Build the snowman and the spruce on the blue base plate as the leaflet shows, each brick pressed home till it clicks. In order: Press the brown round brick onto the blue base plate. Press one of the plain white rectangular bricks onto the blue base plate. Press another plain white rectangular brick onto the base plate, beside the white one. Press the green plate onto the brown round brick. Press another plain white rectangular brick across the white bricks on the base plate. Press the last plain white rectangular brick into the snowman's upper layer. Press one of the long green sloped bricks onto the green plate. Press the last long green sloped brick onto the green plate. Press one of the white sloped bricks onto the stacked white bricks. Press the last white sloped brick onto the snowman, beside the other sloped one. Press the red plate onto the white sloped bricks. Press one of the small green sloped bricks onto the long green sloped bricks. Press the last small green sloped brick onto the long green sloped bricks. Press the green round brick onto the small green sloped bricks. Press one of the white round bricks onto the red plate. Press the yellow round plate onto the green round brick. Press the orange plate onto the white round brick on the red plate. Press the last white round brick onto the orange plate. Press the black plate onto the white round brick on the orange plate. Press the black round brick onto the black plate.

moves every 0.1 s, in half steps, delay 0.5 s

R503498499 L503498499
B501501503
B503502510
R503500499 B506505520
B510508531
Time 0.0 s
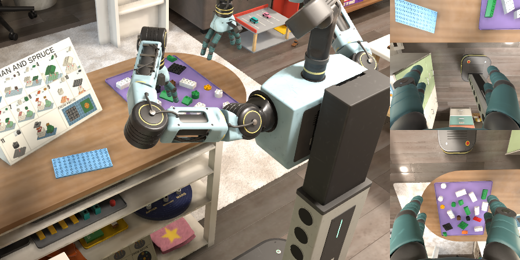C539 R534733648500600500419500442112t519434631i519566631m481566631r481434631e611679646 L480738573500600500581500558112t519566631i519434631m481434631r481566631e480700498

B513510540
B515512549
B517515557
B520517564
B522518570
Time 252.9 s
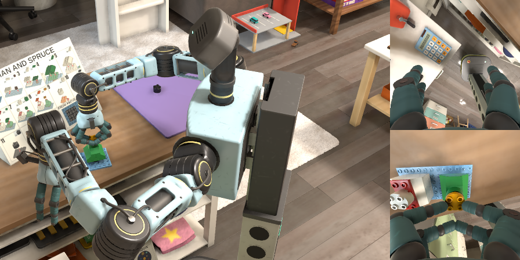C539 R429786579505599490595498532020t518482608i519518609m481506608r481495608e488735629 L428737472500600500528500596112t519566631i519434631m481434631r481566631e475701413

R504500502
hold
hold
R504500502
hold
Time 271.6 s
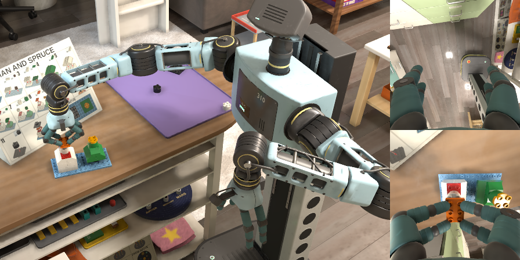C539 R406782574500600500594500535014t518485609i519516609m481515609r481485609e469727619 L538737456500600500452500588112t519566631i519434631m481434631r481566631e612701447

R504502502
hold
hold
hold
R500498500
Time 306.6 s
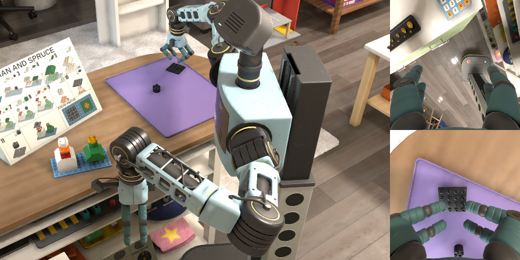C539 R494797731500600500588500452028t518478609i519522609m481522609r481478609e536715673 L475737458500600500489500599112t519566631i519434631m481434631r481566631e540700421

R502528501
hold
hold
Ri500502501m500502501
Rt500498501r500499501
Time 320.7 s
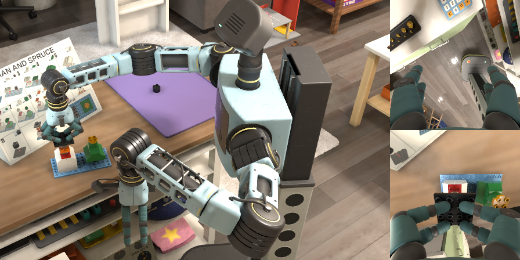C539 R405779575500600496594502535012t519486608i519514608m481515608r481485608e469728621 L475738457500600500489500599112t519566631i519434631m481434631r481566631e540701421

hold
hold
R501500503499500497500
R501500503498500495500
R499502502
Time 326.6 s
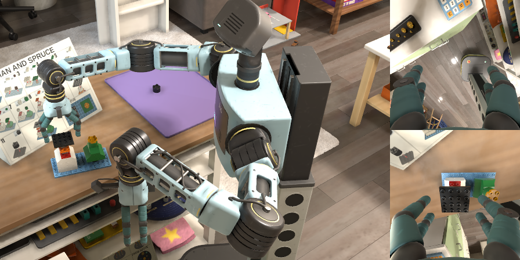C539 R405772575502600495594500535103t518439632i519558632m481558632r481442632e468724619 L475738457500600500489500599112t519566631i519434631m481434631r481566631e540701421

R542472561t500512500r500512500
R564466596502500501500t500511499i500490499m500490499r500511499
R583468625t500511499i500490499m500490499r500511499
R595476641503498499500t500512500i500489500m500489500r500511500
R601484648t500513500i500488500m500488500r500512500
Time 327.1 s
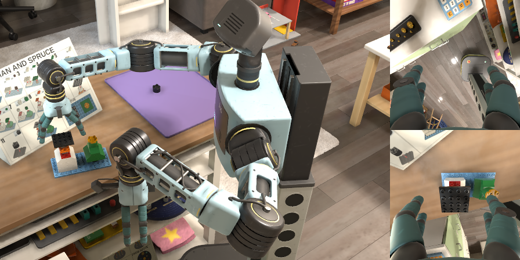C539 R406770577502600495594500535099t518443631i519558632m481559632r481442632e468724621 L475738457500600500489500599112t519566631i519434631m481434631r481566631e540701421

R602492650t500513500i500488500m500488500r500513500
R602496650t500507500i500488500m500488500r500512500
R604498651503498497500t500505500i500490500m500490500r500505500
R602498650t500503500i500495500m500495500r500505500
R604500651t500501500i500499500m500499500r500501500
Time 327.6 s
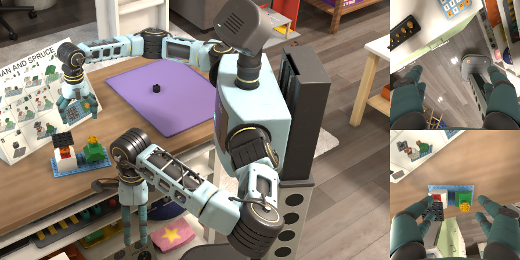C539 R421766601500600496594501535066t518461631i519543631m481543631r481458631e480725646 L475737457500600500489500599112t519566631i519434631m481434631r481566631e540701421

R604500651503498499500t500507499i500490498m500490498r500512498
R602498650503498499500t500501500i500499500m500499500r500501500
R602498650t500507499i500489498m500489498r500511498
R602500650503498499500t500498501i500503501m500502501r500497501
R603506649e628458505
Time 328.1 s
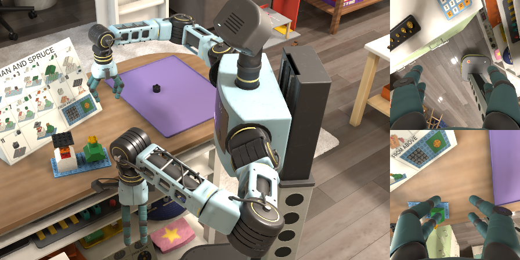C539 R441765630500600497593501536049t519468631i519533631m481533631r481467631e505721666 L475737457500600500489500599112t519566631i519434631m481434631r481566631e540701421

R598526644i500505501e616464496
R593550636503498499500e599476491
R584584621m500501500
R573608606
R561620584
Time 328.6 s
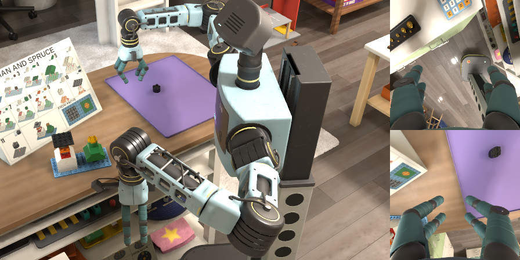C539 R458766657500600498593501537042t519471631i519529631m481528631r481472631e533712673 L475737457500600500489500599112t519566631i519434631m481434631r481566631e540701421

R546616562504500502500
R533596542
R520574525
R512548512
R505528504
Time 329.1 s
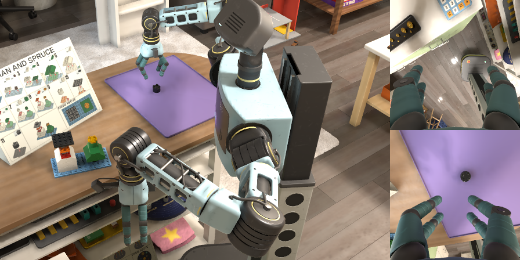C539 R474784681501600498592500538045t519469631i519531631m481531631r481469631e547708671 L475737458500600500489500599112t519566631i519434631m481434631r481566631e540700421

hold
hold
hold
R503500499
hold
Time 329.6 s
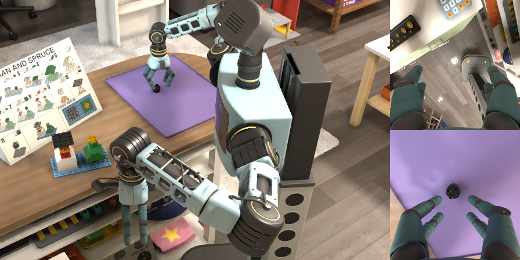C539 R477796686500600500592500538045t519469631i519531631m481531631r481469631e545709672 L475737458500600500489500599112t519566631i519434631m481434631r481566631e540700421

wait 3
R501498498
hold
hold
R498514499500498500500t500503499i500496499m500496499r500504499
R496530500500496500500t500510498i500486497m500486497r500514497
R496536500t500504499i500494499m500494499r500506499
R498532499t500499501i500501501m500501501r500499501
R500520500t500496501
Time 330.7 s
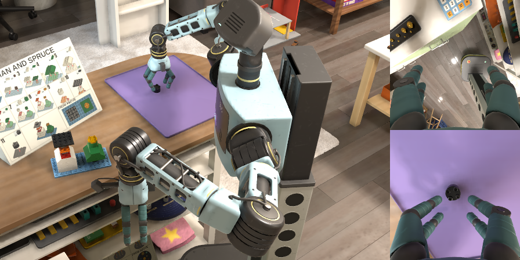C539 R477797685500600500592500538045t519469631i519531631m481531631r481469631e545709672 L475737458500600500489500599112t519566631i519434631m481434631r481566631e540700421

hold
Ri500502500m500502500r500498500
hold
hold
Rt500512500i500488500m500488500r500512500
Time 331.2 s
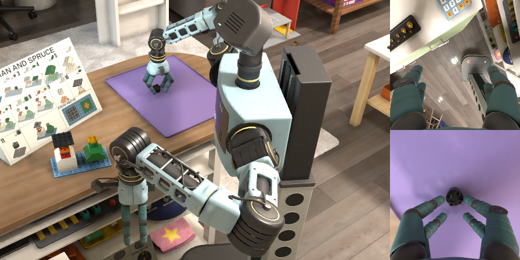C539 R476802686500600500592500540037t519473631i519526631m481526631r481474631e542710672 L475737458500600500489500599112t519566631i519434631m481434631r481566631e540700421

hold
Rt500511500i500488500m500489500r500512500
Rt500507497i500488496m500489496r500511496
Rt500518491i500471485m500476487r500524487
Rt500527485i500458474m500466477r500534477
R501492498t500527486i500459474r500527481
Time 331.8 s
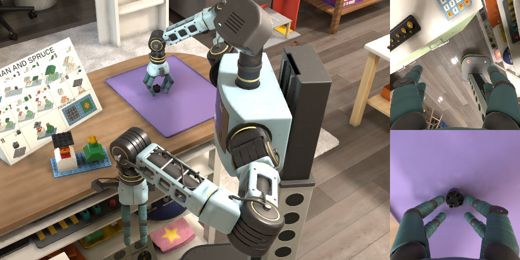C539 R476803686500600500592500540027t518479632i519522632m481519631r481481631e542710672 L475737458500600500489500599112t519566631i519434631m481434631r481566631e540700421

R501478498t500530485i500456472m500474482r500525482e512500498
R498456495r500525482e516498498
R495430487e523496497
R484404472500502500500
R470384451500504500500
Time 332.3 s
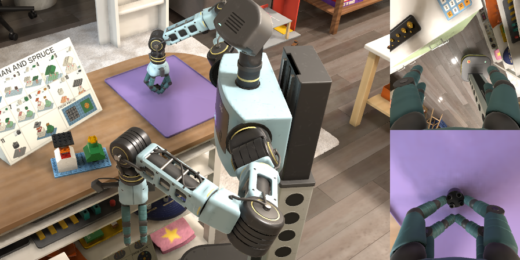C539 R476803686500600500592500540024t518481630i519521631m481505625r481495625e542710672 L475737458500600500489500599112t519566631i519434631m481434631r481566631e540700421

R458378429500506500500
R446384411500508500500
R438404394498508499500
R429430380498510499500
R422456368498510499500
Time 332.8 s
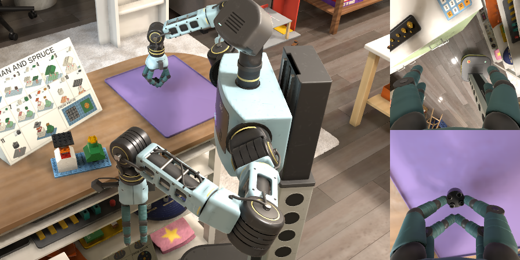C539 R474789682500600500592500539024t518481630i519521631m481505626r481495625e546709672 L475737458500600500489500599112t519566631i519434631m481434631r481566631e540700421

R418476362498510499500
R417490360498510499500
R415496359500512500500
R415498359500512500500
R416498357499512502500
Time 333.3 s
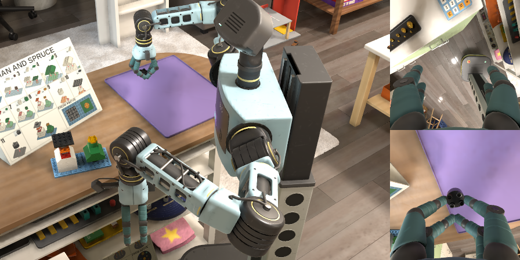C539 R461772662500600500594500534024t518481630i519521631m481505626r481495625e537711673 L475737457500600500489500599112t519566631i519434631m481434631r481566631e540700421

R416498357499512502500e365540444
R416498357499510502500e370530433
R415498359499510502500
R415498359499510502500t500529486i500456471
R417496360499512502500
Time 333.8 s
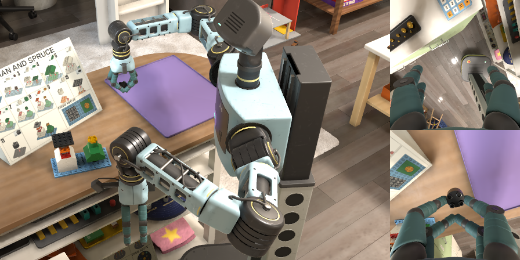C539 R443771632501600500597499526024t518481630i519521631m481505626r481495625e512720669 L475737457500600500489500599112t519566631i519434631m481434631r481566631e540700421

R417496360499512502500
R417492360499512502500
R417484362501510503500
R421482368500510504500
R429482380500508504500
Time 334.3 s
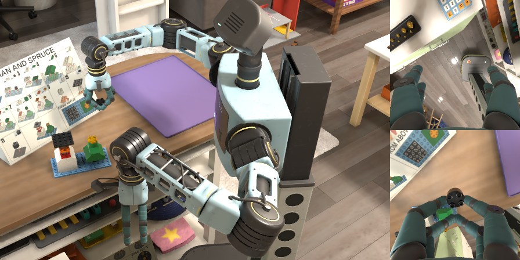C539 R427771608501600500598499519024t518481630i519521631m481505626r481495625e487725654 L475737457500600500489500599112t519566631i519434631m481434631r481566631e540700421

R441486402500508504500
R455492425498506504500
R470496451
R484502476
R492504492
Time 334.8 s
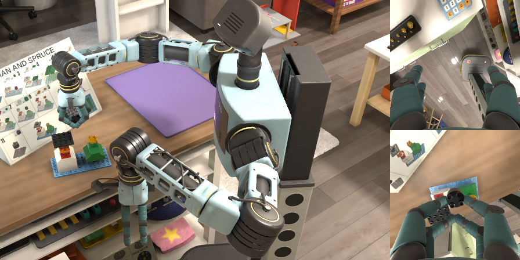C539 R410768579501600500599499511024t518481630i519521631m481505626r481495625e470724628 L475738457500600500489500599112t519566631i519434631m481434631r481566631e540701421

hold
hold
hold
hold
hold
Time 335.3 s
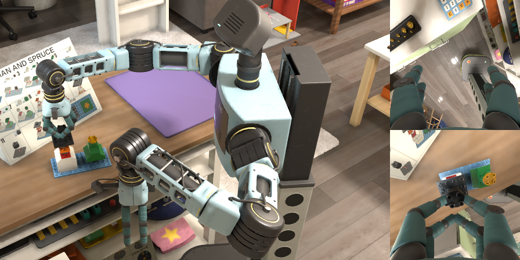C539 R405768571500600500600500509024t518481630i519521631m481505626r481495625e467722616 L475738457500600500489500599112t519566631i519434631m481434631r481566631e540701421

hold
R503500503
hold
hold
R503498503
Rt500528487i500456470
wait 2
R500512500502500496500
R500522500503498493500
R501524498503498493500
R502518501
R502510501
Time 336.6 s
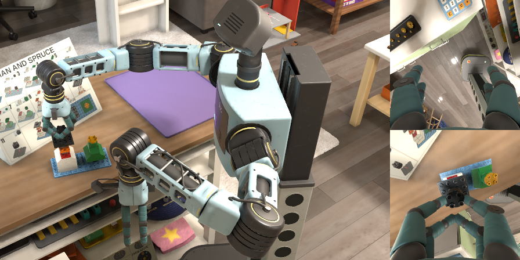C539 R405768571500600499600500509024t518481630i519521631m481505626r481495625e467722616 L475738457500600500489500599112t519566631i519434631m481434631r481566631e540701421

hold
hold
hold
hold
R503502503500498500500
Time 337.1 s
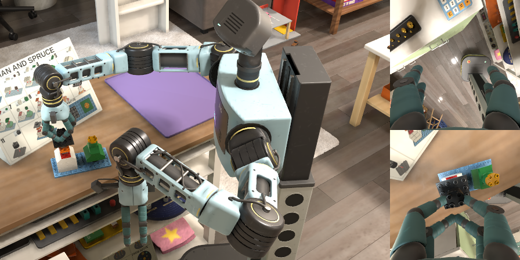C539 R405772571503600501599497510024t518481630i519521631m481505626r481495625e467723613 L475738457500600500489500599112t519566631i519434631m481434631r481566631e540701421

R503504503
R503506503
R504508502
R502512501
R501514503
R503520503
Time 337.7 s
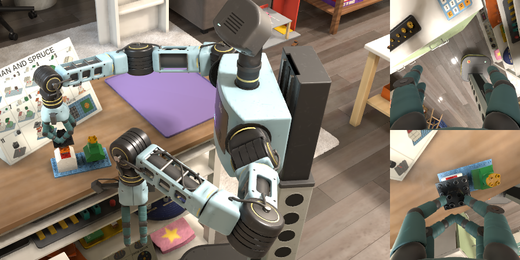C539 R405772571503600501599496511024t518481630i519521631m481505626r481495625e467723613 L475738457500600500489500599112t519566631i519434631m481434631r481566631e540701421

R503524503
hold
hold
R501510503t500530485i500457472
R501504503
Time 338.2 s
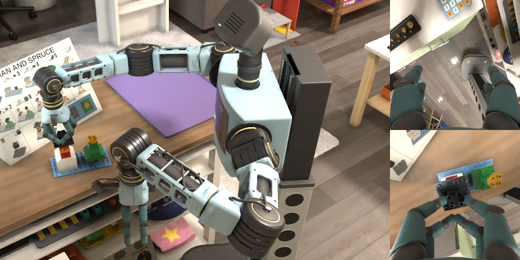C539 R405774571503600502599497511024t519481630i519521631m481505626r481495625e467724613 L476737457500600500489500599112t519566631i519434631m481434631r481566631e540701421

R501502503
hold
hold
hold
R501500503500500500500
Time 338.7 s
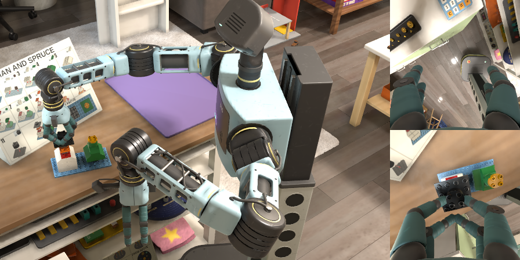C539 R405774571503600502599497511024t519481630i519521631m481505626r481495625e467724612 L476738457500600500489500599112t519566631i519434631m481434631r481566631e540700421

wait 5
Rm500475482r500524482
Rm500476482
Rt500521491i500467483m500483488r500517488
Rt500506498i500489497m500497497r500503497
Rt500499500i500501500m500505500r500495500
Rt500497500i500503500m500507501r500493501
Rt500495500i500505499m500510501r500490501
Rt500491501i500507500m500517504r500484504
Rt500490501m500516504r500484504
Rt500490501i500502500m500513504r500487504
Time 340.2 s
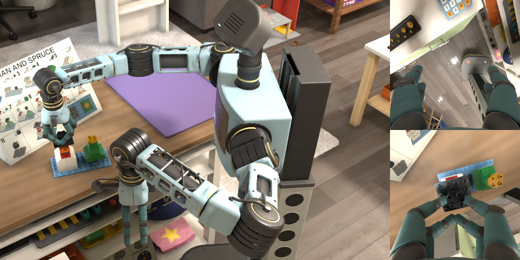C539 R404774571503600502599497511026t519480630i519522631m481506625r481494625e467724612 L475738457500600500489500599112t519566631i519434631m481434631r481566631e540701421

Rt500495500i500499500
Rt500502500
Rt500505500
hold
hold
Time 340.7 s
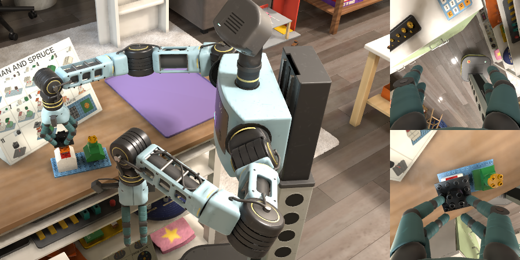C539 R405774571503600502599497511043t519470631i519529631m481523629r481477629e467724612 L475737457500600500489500599112t519566631i519434631m481434631r481566631e540701421

hold
R504494502t500499500i500502500m500502500r500498500
R504472502t500487500i500514500m500514500r500486500
R506448502t500485500i500515500m500515500r500485500
R516426509
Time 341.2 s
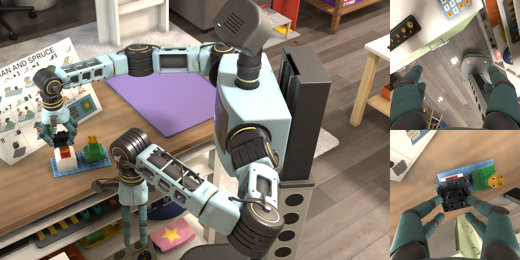C539 R404774571503600502599496511040t519472631i519528631m481528631r481472631e467724612 L475737457500600500489500599112t519566631i519434631m481434631r481566631e540701421

R531418515r500494500
R556414527497500501500
R582420538497500501500e520472593
R605440550498500504500e536466617 Le497498501
R620466556e547472621
R620486556e552486610
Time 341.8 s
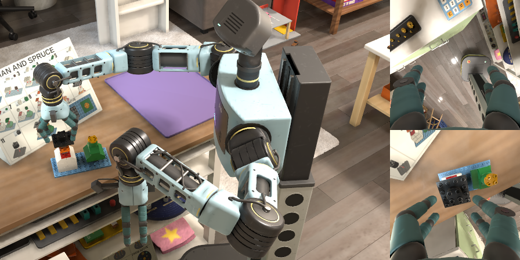C539 R406765571503600502599497511068t519457631i519542631m481542631r481458631e467720615 L475738457500600500489500599112t519566631i519434631m481434631r481566631e540701421

R609496550499500497500e551500592
R587498540499500497500
R566500529
R542500519
hold
